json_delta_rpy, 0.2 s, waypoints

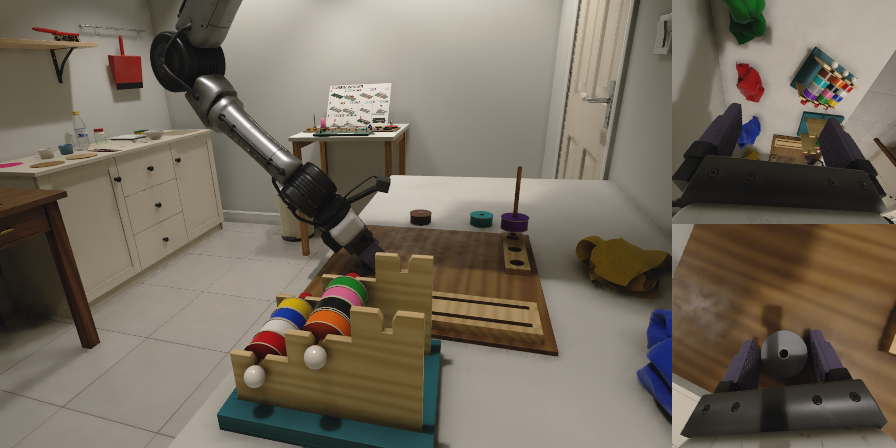R -29 -167 35, -32 55 -77, 87 50 0, 61. L 606 135 402, 0 0 -100, 0 -100 0, 94. Base. Camera 654 6 356, -88 -31 -35, -32 95 -6

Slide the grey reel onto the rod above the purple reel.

{"right": {"position": {"x": -0.7, "y": 0.2, "z": -2.4}, "rotation": {"roll": 0.1, "pitch": 0.3, "yaw": -0.4}, "grip": 0.51}, "left": {"position": {"x": 0.3, "y": 0.0, "z": -0.4}}, "base": {"forward": -0.3, "left": -0.7, "turn_left": 0.0}}
